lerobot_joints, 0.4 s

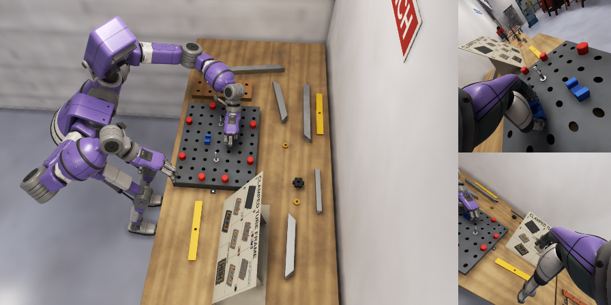R joints 92 108 -27 125 -76 82 -155, 346 -381 367, 0 0 -100, 100 0 0, 96, tips 15 -12 123, 21 106 124, 4 106 125, -13 107 122. L joints 100 25 -78 75 100 -62 -49, 550 -5 71, 0 -1 -100, 0 100 -1, 37, tips 16 -20 124, 24 -71 125, 6 -72 125, -10 -42 56. Torso joints 405. Base. Camera 683 -1081 1529, -7 56 -82, 100 9 -2
{"right_j1.pos": 92.1, "right_j2.pos": 108.5, "right_j3.pos": -27.3, "right_j4.pos": 124.8, "right_j5.pos": -75.8, "right_j6.pos": 81.5, "right_j7.pos": -154.9, "right_grip.pos": 100, "right_thumb_x.pos": 14.9, "right_thumb_y.pos": -12.0, "right_thumb_z.pos": 123.1, "right_index_x.pos": 21.1, "right_index_y.pos": 105.7, "right_index_z.pos": 124.2, "right_middle_x.pos": 4.0, "right_middle_y.pos": 106.3, "right_middle_z.pos": 125.3, "right_ring_x.pos": -12.5, "right_ring_y.pos": 106.7, "right_ring_z.pos": 121.6, "left_j1.pos": 99.6, "left_j2.pos": 24.8, "left_j3.pos": -78.1, "left_j4.pos": 74.7, "left_j5.pos": 99.9, "left_j6.pos": -62.2, "left_j7.pos": -48.7, "left_grip.pos": 38, "left_thumb_x.pos": 15.5, "left_thumb_y.pos": -19.6, "left_thumb_z.pos": 124.1, "left_index_x.pos": 23.6, "left_index_y.pos": -71.5, "left_index_z.pos": 125.4, "left_middle_x.pos": 6.0, "left_middle_y.pos": -71.5, "left_middle_z.pos": 125.3, "left_ring_x.pos": -9.8, "left_ring_y.pos": -42.4, "left_ring_z.pos": 56.0, "t1.pos": 404.9, "forward.pos": 0.0, "left.pos": 0.0, "turn_left.pos": 0.0}

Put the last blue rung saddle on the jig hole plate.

{"right_j1.pos": 92.2, "right_j2.pos": 108.5, "right_j3.pos": -27.3, "right_j4.pos": 124.8, "right_j5.pos": -75.8, "right_j6.pos": 81.5, "right_j7.pos": -154.9, "right_grip.pos": 100, "right_thumb_x.pos": 14.9, "right_thumb_y.pos": -12.0, "right_thumb_z.pos": 123.1, "right_index_x.pos": 21.1, "right_index_y.pos": 105.6, "right_index_z.pos": 124.3, "right_middle_x.pos": 3.9, "right_middle_y.pos": 106.3, "right_middle_z.pos": 125.3, "right_ring_x.pos": -12.6, "right_ring_y.pos": 106.7, "right_ring_z.pos": 121.6, "left_j1.pos": 98.5, "left_j2.pos": 24.4, "left_j3.pos": -78.1, "left_j4.pos": 73.9, "left_j5.pos": 99.4, "left_j6.pos": -61.6, "left_j7.pos": -49.6, "left_grip.pos": 23, "left_thumb_x.pos": 16.4, "left_thumb_y.pos": -36.6, "left_thumb_z.pos": 120.4, "left_index_x.pos": 22.7, "left_index_y.pos": -62.7, "left_index_z.pos": 123.6, "left_middle_x.pos": 6.3, "left_middle_y.pos": -62.3, "left_middle_z.pos": 122.4, "left_ring_x.pos": -9.8, "left_ring_y.pos": -41.5, "left_ring_z.pos": 56.3, "t1.pos": 404.9, "forward.pos": 0.0, "left.pos": -0.1, "turn_left.pos": 0.0}
